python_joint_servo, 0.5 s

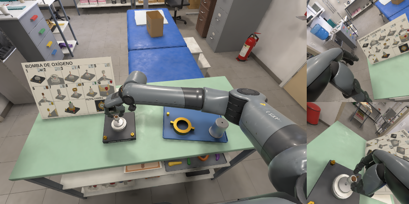R joints 59 30 -70 93 71 -47 -9, 533 110 119, 0 3 -100, 20 98 3, 10, tips 16 28 123, 25 65 125, 6 44 73, -13 40 65. L joints -23 71 63 142 82 -104 44, 358 422 456, -1 0 -100, -95 -30 1, 96, tips 17 13 122, 29 -106 123, 6 -107 125, -18 -107 121. Torso joints 768. Base. Head -8 50. Camera 126 -10 678, 63 -9 -77, -14 -99 0
right.servo_j([1.023, 0.519, -1.225, 1.616, 1.236, -0.823, -0.157])
right.gripper.move(0.010)
right.move_thumb(0.016, 0.028, 0.123)
right.move_index(0.025, 0.065, 0.125)
right.move_middle(0.006, 0.044, 0.073)
right.move_ring(-0.013, 0.040, 0.065)
left.servo_j([-0.397, 1.236, 1.102, 2.478, 1.434, -1.807, 0.760])
left.gripper.move(0.096)
left.move_thumb(0.017, 0.013, 0.122)
left.move_index(0.029, -0.106, 0.123)
left.move_middle(0.006, -0.107, 0.125)
left.move_ring(-0.018, -0.107, 0.121)
torso.move(0.768)
base.move(0.000, 0.000, 0.000)
head.move(-0.138, 0.879)

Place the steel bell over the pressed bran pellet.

right.servo_j([1.036, 0.530, -1.212, 1.637, 1.243, -0.843, -0.144])
right.gripper.move(0.011)
right.move_thumb(0.017, 0.027, 0.123)
right.move_middle(0.006, 0.044, 0.075)
right.move_ring(-0.013, 0.040, 0.066)
head.move(-0.136, 0.878)
